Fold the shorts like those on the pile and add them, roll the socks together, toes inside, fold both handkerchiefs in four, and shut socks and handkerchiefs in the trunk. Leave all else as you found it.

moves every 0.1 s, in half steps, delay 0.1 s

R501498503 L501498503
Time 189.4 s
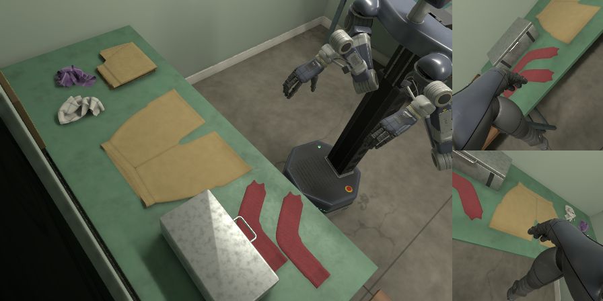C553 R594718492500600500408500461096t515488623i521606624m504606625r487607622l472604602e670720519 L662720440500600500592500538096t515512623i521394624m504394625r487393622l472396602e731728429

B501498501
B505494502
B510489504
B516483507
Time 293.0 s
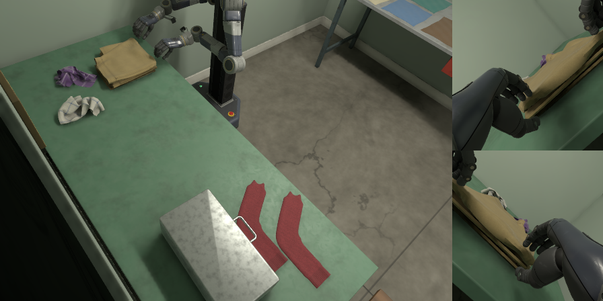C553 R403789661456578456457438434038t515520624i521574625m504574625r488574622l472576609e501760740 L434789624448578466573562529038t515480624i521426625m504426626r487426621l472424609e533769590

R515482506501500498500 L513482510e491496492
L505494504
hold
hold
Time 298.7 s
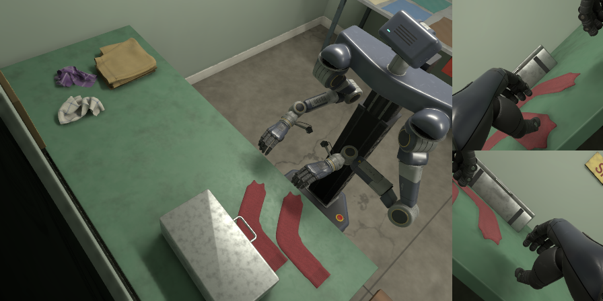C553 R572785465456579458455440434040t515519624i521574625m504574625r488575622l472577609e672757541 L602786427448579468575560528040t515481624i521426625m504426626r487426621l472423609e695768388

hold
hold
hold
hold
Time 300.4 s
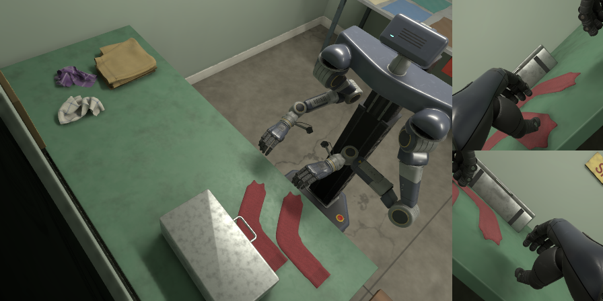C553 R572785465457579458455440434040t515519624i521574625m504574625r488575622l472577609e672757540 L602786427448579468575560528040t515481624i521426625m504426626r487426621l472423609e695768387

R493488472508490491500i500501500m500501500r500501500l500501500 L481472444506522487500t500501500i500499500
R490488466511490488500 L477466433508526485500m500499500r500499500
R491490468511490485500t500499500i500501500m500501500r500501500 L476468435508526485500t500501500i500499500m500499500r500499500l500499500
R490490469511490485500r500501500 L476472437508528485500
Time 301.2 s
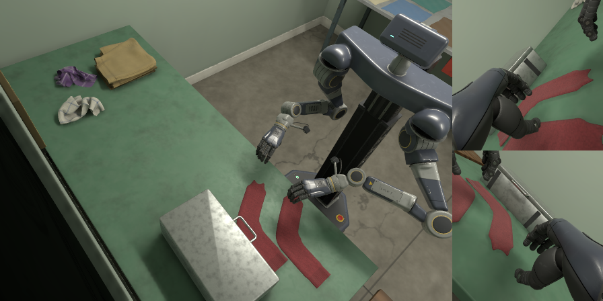C553 R569783453475590465456457421044t514518624i521576625m504576626r487576622l472579609e655774526 L593777404458590492590542505043t515482624i521424625m504424626r487424621l472422609e701733362

R500498494 L497494489e517518508
R504500501500500500500 Le525556520
Le521560525
Le520564529
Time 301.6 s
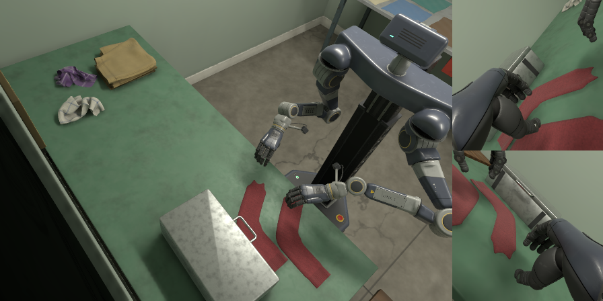C553 R568782451479592466457460419044t514517624i521576625m504576626r487576622l472579609e650776525 L591775400461592497592539500043t514482624i521424625m504424626r487424621l472422609e703730361

Le517562532
R499498501 L500500500500500500500e514560535
Le513562539
Le511564545
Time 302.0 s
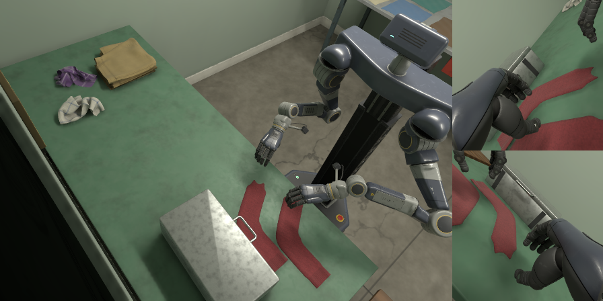C553 R568782451479592466457460419044t514517624i521576625m504576626r487576622l472579609e650776525 L591775400460592497592540500043t514482624i521424625m504424626r487424621l472422609e707744368

Le506562549
Le502562554
L501500501e498560558
Le494558563
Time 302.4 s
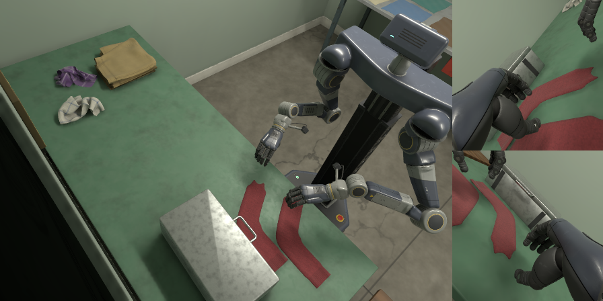C553 R568782451479592466457460419044t514517624i521576625m504576626r487576622l472579609e650776525 L591775400460592497592540500043t514482624i521424625m504424626r487424621l472422609e708757379

Le490556567
Le485552570
Le482548573
R500500500i500501500r500501500 L501500499501502499500t501501500i500499500m500499500r500499500l500499500e477538566
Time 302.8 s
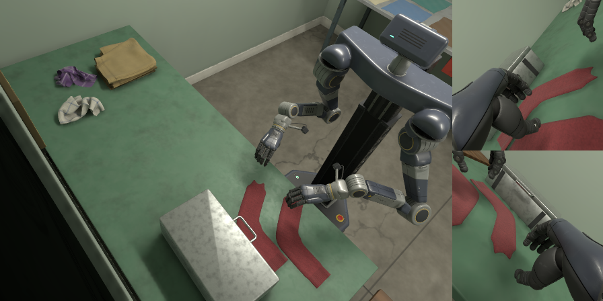C553 R568782451479592466457460419044t514517624i521576625m504576626r487576622l472579609e650776524 L591775400460592497592540500043t514482624i521424625m504424626r487424621l472422609e707770393

R497500489504496496500 L493500478503510494500e476502494
R492498473508492491500 L481498453504520487500t500501500e474460416
R488500462512492490500 L473496438502526486500e468436390
R488502459512492492500 L470498435498528487500
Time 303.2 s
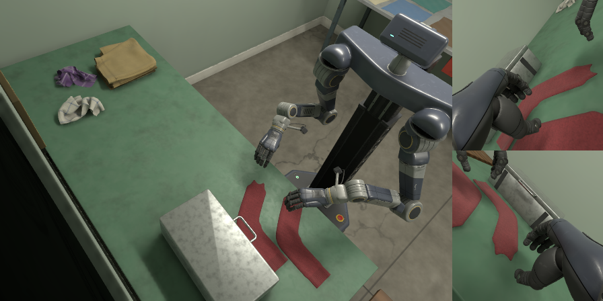C553 R567782448483593468458464417045t514517624i521577625m504576626r487577622l472579609e643779522 L590776395465594501593535493045t515483624i521423625m504423626r487423621l472421609e701770392

R488504459513494495500 L472502433495528487500
R488506459513494495500 L473504435495526487500
R487510458513494495500 L473506432495526487500
R485514457513494495500 L471512431494528489500
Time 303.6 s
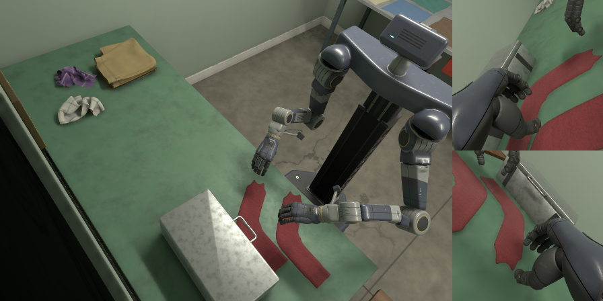C553 R565784439489597477460475412045t514517624i521577625m504576626r487577622l472579609e628782516 L583776380476597505593525473045t515483624i521423625m504423626r487423621l472421609e693756375

R485518457513494495500 L472516433494528489500
R487518461513494495500 L473518438494526486500
R489518465513494495500 L476518446494526486500
R490518472513494495500 L478520456494526489500
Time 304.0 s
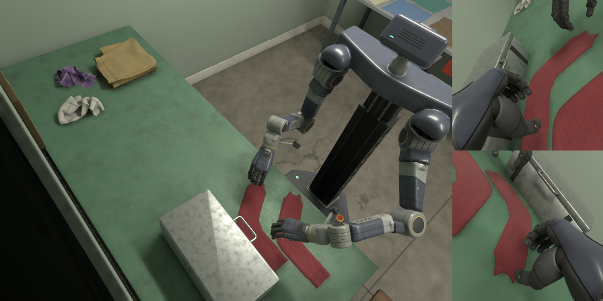C553 R561788430494599487464485408045t514517624i521577625m504576626r487577622l472579609e616782509 L577780365487599505587514453045t515483624i521423625m504423626r487423621l472421609e678746368

R493518478513494495500 L483522465494526489500
R495518485510494495500 L486522477494524489500
R495518490506496497500 L489526485494516492500
R498518493504498498500 L495532490
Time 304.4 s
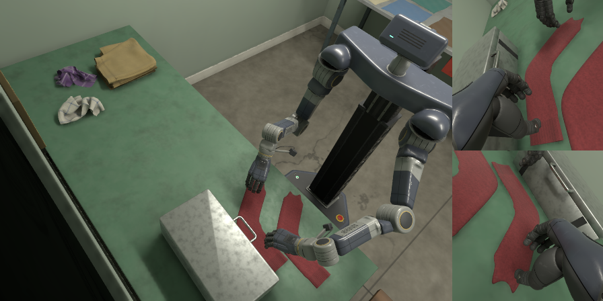C553 R560792424498600496468496405045t514517624i521577625m504576626r487577622l472579609e608780504 L573785357496600503577505436045t515483624i521423625m504423626r487423621l472421609e663737368

R501520496503498500500 L498538493497502497500
R500520497503498500500 L498542493497502497500
R501522499 L497546497497502497500
R500520500501498499500 L499548499499502499500
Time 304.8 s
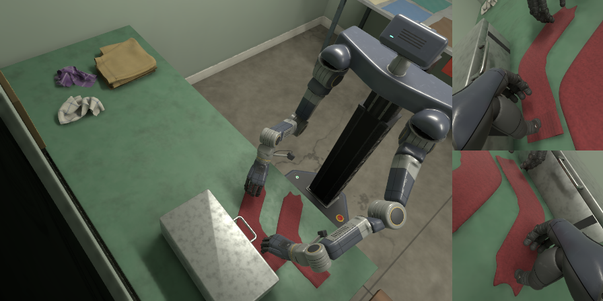C553 R559797423500600499469499405045t514517624i521577625m504576626r487577622l472579609e607780504 L572793354499600501574501433045t515483624i521423625m504423626r487423621l472421609e656736371

R501514501 L501530501499502499500
hold
L503498503
hold
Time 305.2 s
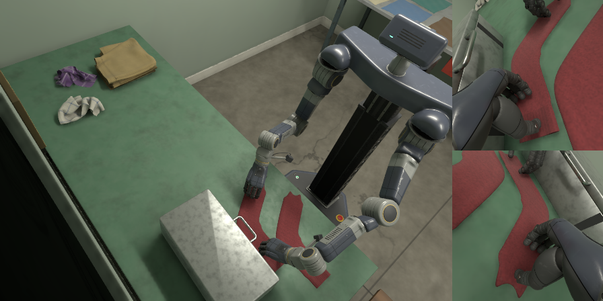C553 R559800423500600500470500405045t514517624i521577625m504576626r487577622l472579609e608780504 L571800354500600500573500432045t515483624i521423625m504423626r487423621l472421609e653737373

hold
R499502501 L500502503
R499504501 L500504503
R501506501 L502504504
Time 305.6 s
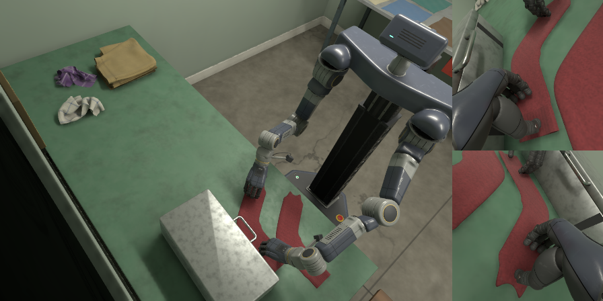C553 R559800423500600500470500405045t514517624i521577625m504576626r487577622l472579609e608780504 L572800354500600500574500432045t515483624i521423625m504423626r487423621l472421609e652737373

R501506501 L503504503
R501506501 L504504501
R501504501 L503504503
R501506501m500501500 L503506503
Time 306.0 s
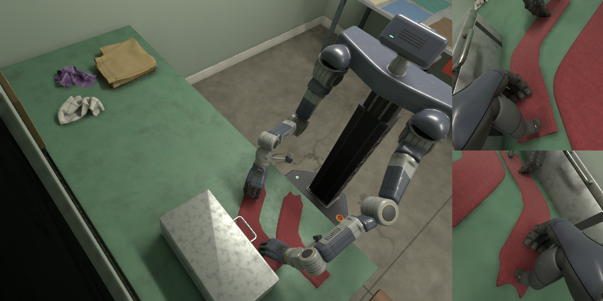C553 R559801423500600500470500405044t514517624i521577625m504576625r487577622l472579609e608780504 L571801354500600500574500432045t515483624i521423625m504423626r487423621l472421609e652737374

R501508501t501500500 L503508503
hold
hold
Lt501500500
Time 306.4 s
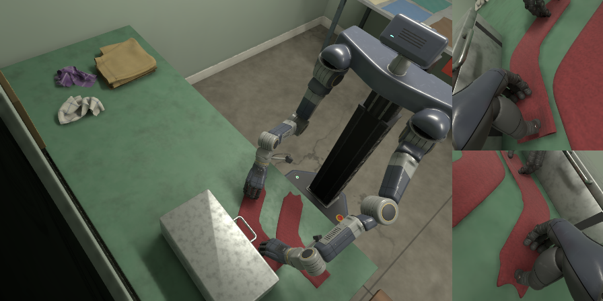C553 R559801423500600499470499405045t515517624i521577625m504576625r487577622l472579609e608780504 L571802354500600500574500432045t515483624i521423625m504423625r487423621l472421609e651737374

hold
Rm500502500
Rt501500501 Lm501500500
hold
Rm501501501
hold
Rt501502500i500498500m500499501r500498500l500498500 Lt501497500i500502500m500502500r500502500l500502500
Rt501505499r500494500l500495500 L503508503t501495500m500501500r500506500l500506500
R501508499t501512498i500495499m500498499 L500508503t501487498i500506499m500503499
Rt502520496i500491499m500495499 L499508504t502478495i500511498m500505499
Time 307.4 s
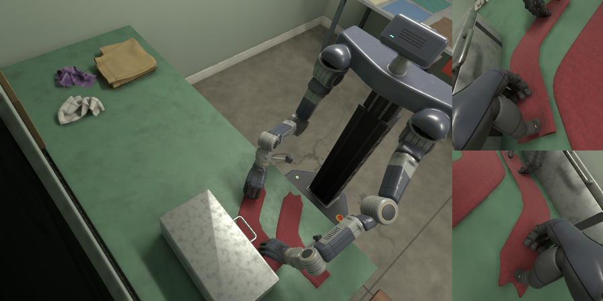C553 R559801423500600499470500405043t515518625i521576625m504577625r487575622l472576609e608780504 L571802354500600500574500432043t515483624i521424625m505424625r487425621l472423609e651737374

R500506497t502525493i499487497m500493498r500498500l500498500 Lt502472492i499515497m500508498r500502500l501502500
R500506497t502522493i499487497m500492499r500497500l500497500 L502506504t502479494i499514498m500508499r500504500l501504500
R501506499t501513496i500490498m500493499r500495500l500495500 L502504504t501489497i500510498m500506499r500505500l500505500
R501504499t500504500m500495500r500495500l501495500 L502504504t500498500i500506499m500505500r500506500l500506500
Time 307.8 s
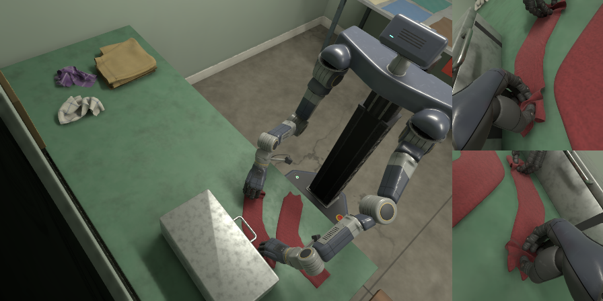C553 R558802422500600499470499405008t517543618i520564623m504569623r487570622l472573609e608780504 L570802355500600500573500432005t517455618i520437623m505433623r487430621l473428609e651737374

R501504499t499500502i500496500r500495500l501495500 L502506504t499501502i500505500m500504501r500506500l500506500
R501506499t499500501i500496500m500497501r500495500l500495500 L502506504t499502502i500504500r500505500l500505500
R501506499i500496500r500496500l500496500 L502508504t500500501i500504500m500503501r500504500l500504500
R500508497i500496500m500497501r500496500l500496500 L502508504t500499500r500504500l500504500
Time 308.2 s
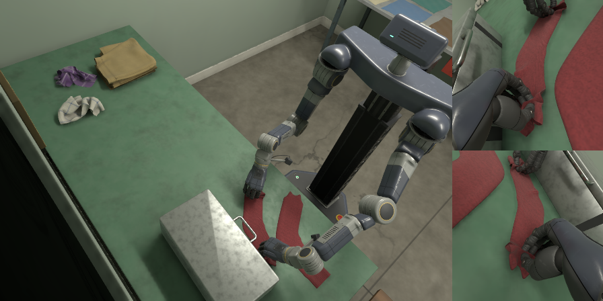C553 R558802421500600499470499405002t517545619i521560623m504564623r487564622l473566609e607780503 L570802355500600500574500432002t517457620i520441623m505437624r487437621l472435609e650737375

R500508497t500503499i500496499 L502508504t500498500i500503500
Rt500506498i500495499m500497500r500498500l500497500 L499510504t500494499i500505499m500503500r500502500l500502500
R501508499t501508497i500494498r500498500 L499510504t500492498i500506499r500502500l500502500
R500508497t501514494i499491497m500496499 L500510506t501486494i500509497m500505499
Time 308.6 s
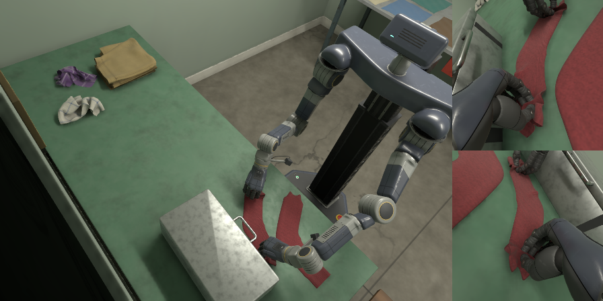C553 R558802420500600499470499405000t516544620i521558623m504561623r487560622l472562609e607780503 L569802356500600500574500432001t516458621i521442624m505440624r487441621l472439609e649737375

R500508497t502515494i499490497m500496499r500498500l500499500 L500510506t501484493i500511496m500505498r500502500l500502500
R500508497t502516493i499489496l500499500 L499510507t502482492i499512495m500506498r500502500l500502500
R498508496m500497499r500498500l500498500 L499508507
Rt502517492i500487496m500496499l500498500 L497508506m500506498
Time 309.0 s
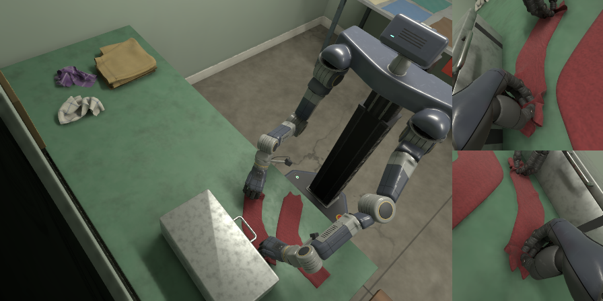C553 R558802419500600499470499405000t516545620i520558624m504558623r487558622l472560609e606780502 L569802356500600500574500432000t517457621i521442624m504441624r487444621l472442609e649737375

R499506499 L497508506t502482492i500513495m500506498r500501500l500501500
Rr500499500l500499500 Li500514495
R501508499t502518492i499487495m500496499r500498500l500498500 Lm500506498r500501500
Ri499487495 Lt502481491r500501500l500501500
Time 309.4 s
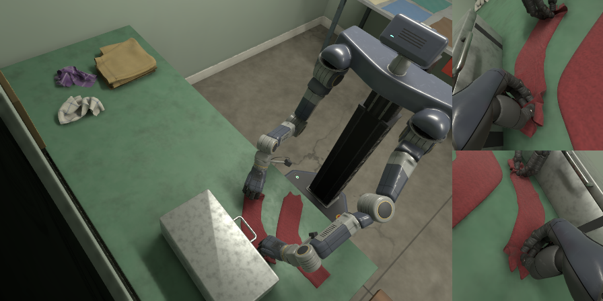C553 R558802419500600499470499405000t516545621i521557624m504557623r487556622l472558609e606779502 L568802357500600500574500432000t517457621i521442624m504442624r487445621l472443609e649737376

R501506501i499486495 Lm500507497r500501500
Rt502519491m501495498r500499500l500499500 Li499515494
Rr500499500 Lt502480491r500501500
Ri499485494l500499500
Rt502520490m500495498r500499500 Ll500501500
hold
R503490503 L503492503
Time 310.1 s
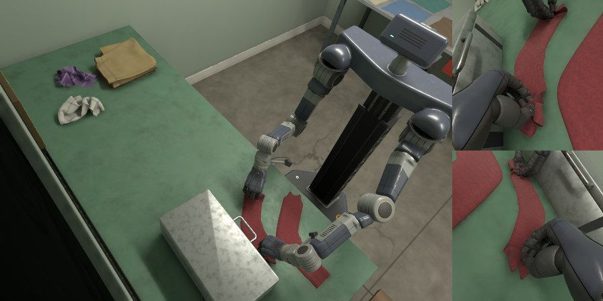C553 R558802419500600499470499405000t516546621i521558625m504556624r487554622l472555609e606779502 L568802357500600500573500432000t516457621i520442625m503442624r487447621l472444609e649737376

R506470503 L507472504
R509454502 L510456504
R511450502 L513448504r500501500
R513452501l500499500 L513450504i500517494
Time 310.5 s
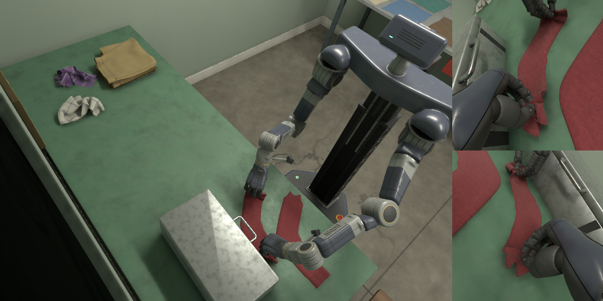C553 R559795419500600500470500405000t516546621i521558625m504556624r487553622l472555609e604779501 L569796357500600500574500432000t516456621i520441625m503443624r487447621l472445609e653737373

R511456499 L513454501
R511458497 L511460497m501507498
R511460494 L511462494t502479490l501501500
R515462489 L517460491m501508497
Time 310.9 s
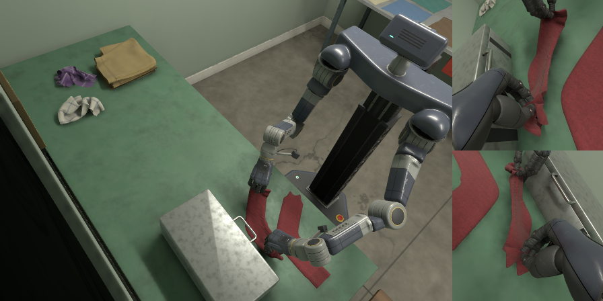C553 R561785418500600500470500405000t516546621i521558625m504556624r487553622l472554609e601778498 L572786357500600500574500432000t516457622i520442625m504443625r487448621l472445609e657736370

R519462485 L521458486i500517493r500501500
R525462479 L525460482l500501500e513480485
R526464475 L527464476e513478485
R528472472 L530472473e514482488
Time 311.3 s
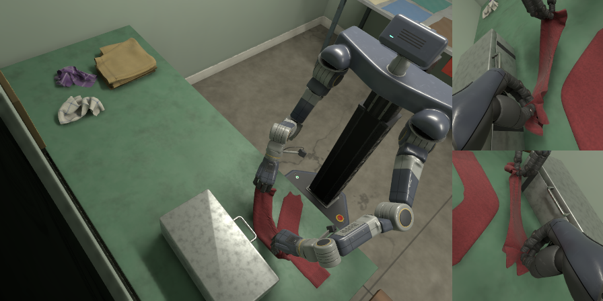C553 R565777414500600500470500405000t516546621i521558625m504556624r487553622l472554609e598775494 L576778353500600500574500432000t516457622i519441626m504443625r487448621l473446609e661733367

R530482473 L530482473
R531494475 L531494475
R534504474 L533504476
R534512474 L536512476
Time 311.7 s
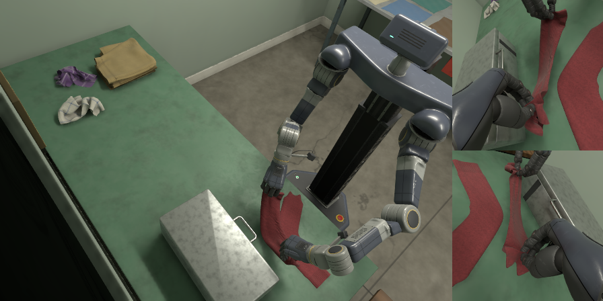C553 R572774408500600500470500405000t516546621i521558625m504556624r487553622l472554609e597773489 L582775346500600500574500432000t516457622i519441626m504443625r487448621l473447609e664731364

R536518479 L537516477
R535520486 L536518484
R534522493 L532520494
R536524503 L534522504
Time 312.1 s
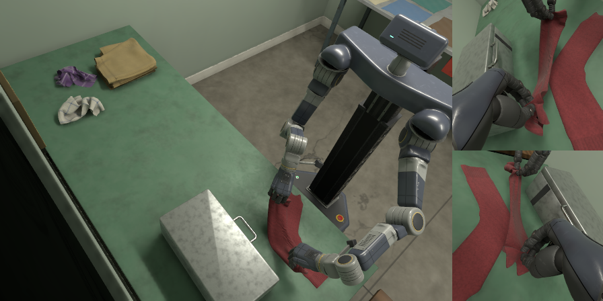C553 R579778403500600500470500405000t516546621i521558625m504556624r487553622l472554609e599774488 L590779342500600500574500432000t516457622i519441626m504443625r487448621l473447609e669733364

R536526508 L537524510
R539528511 L539528511
R536530511 L536530511
R532530510 L532532510e530520506
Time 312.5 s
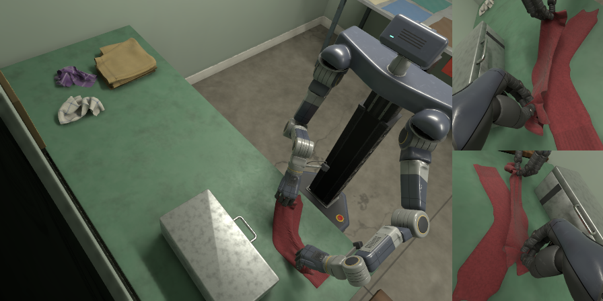C553 R588785404500600500470500405000t516546621i521558625m504556624r487553622l472554609e604777492 L598785343500600500574500432000t516457622i519441626m504443625r487448621l473447609e677739364

R527532509 L529532507
R526536507 L526534507
R526538507 L524536509
R523538507 L523538507
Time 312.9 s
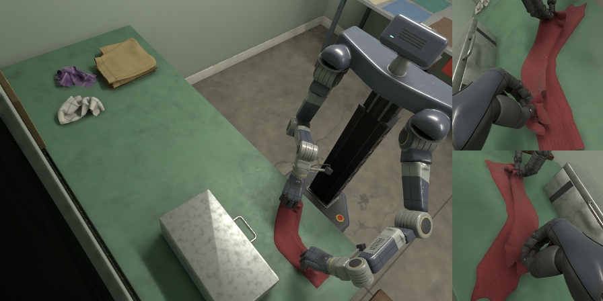C553 R594792405500600500470500405000t516546621i521558625m504556624r487553622l472554609e609779497 L604793344500600500574500432000t516457622i519441626m504444625r487448621l473447609e683744366

R520538508 L520538505
R512528505 L513526504
R504510504
hold
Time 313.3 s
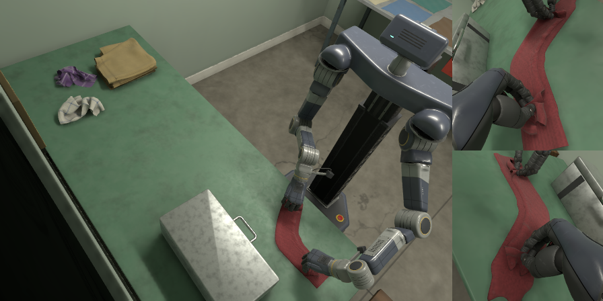C553 R597799406500600500470500405000t516546621i521558625m504556624r487553622l472554609e612781501 L608799345500600500574500432000t516457622i519441626m504444625r487448621l473447609e686748368

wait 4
R497498503
hold
hold
hold
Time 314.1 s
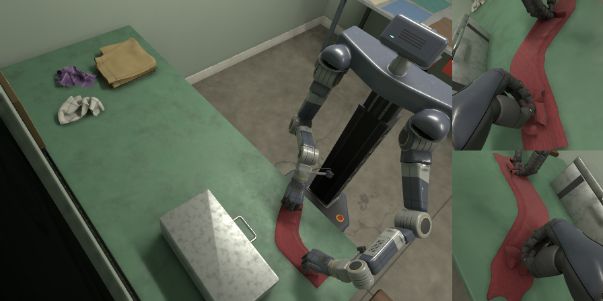C553 R597799406500600500470500405000t516546621i521558625m504556624r487553622l472554609e612781502 L608799345500600500574500432000t516457622i519441626m504444625r487448621l473447609e686748368

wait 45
R503502506 L504500504
R506504508 L507500504
R508504510 L510502504499500501500
R508504510 L509502502
R508504510 L510502501
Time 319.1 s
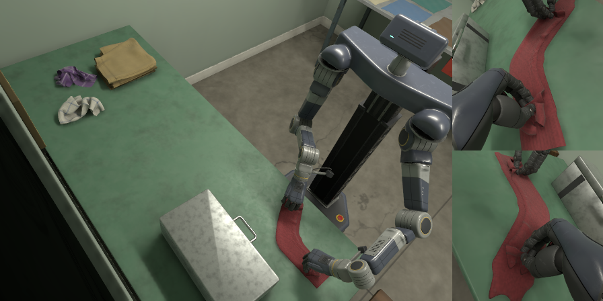C553 R598800407500600500470500405000t516546621i521558625m504556624r487553622l472554609e613781503 L609800345500600500573500432000t516457622i519441626m504444625r487448621l473447609e688749369

R506504508499500501500 L509502502
L506502503
hold
hold
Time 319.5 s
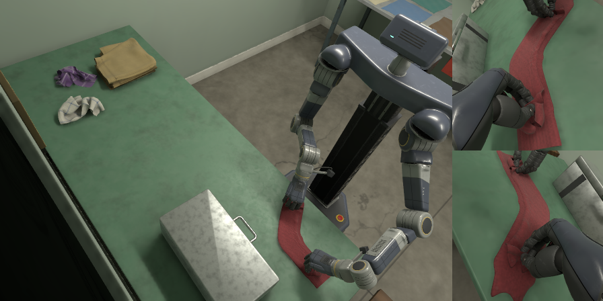C553 R599801408500600499470499405000t516546621i521558625m504556624r487553622l472554609e615781505 L610800345499600500573500432000t516457622i519441626m504444625r487448621l473447609e689749369

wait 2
R502500504t502517492i500486495 L501498501
R502500507t501513495i500488496m500497499 L503498500t501485494i501513495m500505498r500498500l500498500
R502500507t501507497i500491497m500498499r500501500l500502500 L506500500t500498499i501505498m500501499r500494500l500494500
R502498507t499495501i499498499m500502500r500506500l500506500 L506500500t499510502i501498499m500496500r500492500l499492500
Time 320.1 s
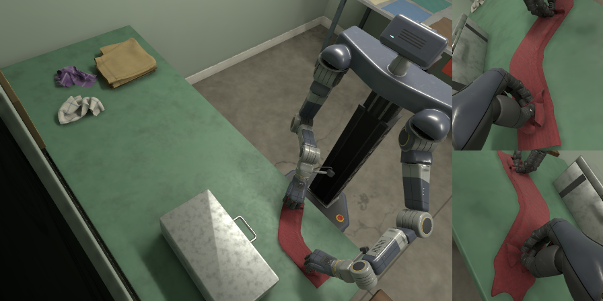C553 R599801409500600499470499405000t516546621i522558625m504556624r487553622l472554609e615781505 L611800344500600500573500432000t516457622i520441626m504443625r487448621l473446609e689749369

R502498507t499487503i499503500m500505501r500507499l500509500 L504498498t498512502i500496500m500495500r500491500l499491500
R502500507t499486503m500505501r500507500l500506500 L504498498t498513502m500494500l500494500
R502500507t499486502i500507500m500507501r500507500l501507500 L504498498t499508501i500495501m500493501r500494500l501494500
R502500507t500494500i500504500m500503500r500504500l501504500 Li500496500l501496500
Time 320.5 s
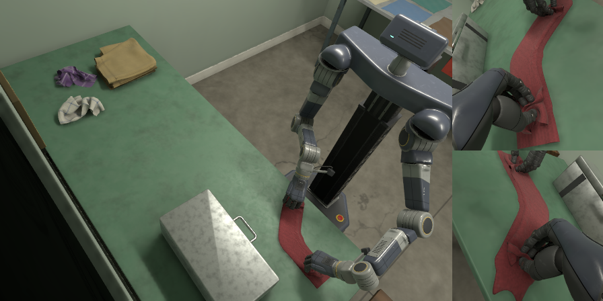C553 R599801410500600499470499405010t515536624i521560625m504560625r487560621l472562609e615782506 L612800344500600500573500432014t515468624i521438625m504438625r487438621l472436609e689749369

R502500507t500495500i500507500m500505500r500506500l500506500 L503498500t501503500i500496500m500496500r500495500l500495500
R502500507i500504500r500504500 L504498498t501503500i500496500
R502498507t500495500i500506500m500506500r500505500l500505500 L504498498t500505500i500496500m500497500r500496500l500496500
R502498507i500505500 L503498500t500504500i500496500m500497500r500497500l500497500
